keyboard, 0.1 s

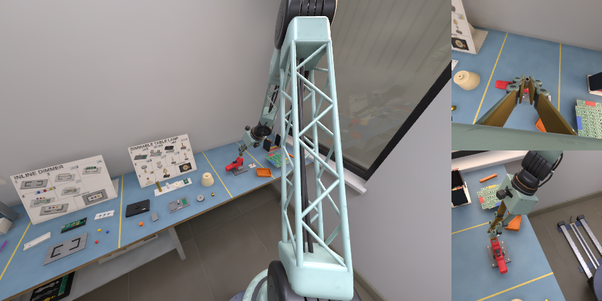R 119 658 907, -29 83 48, 86 0 51, 11. Camera 866, 0 59 81, 100 0 0

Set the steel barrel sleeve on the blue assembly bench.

> r8 x11
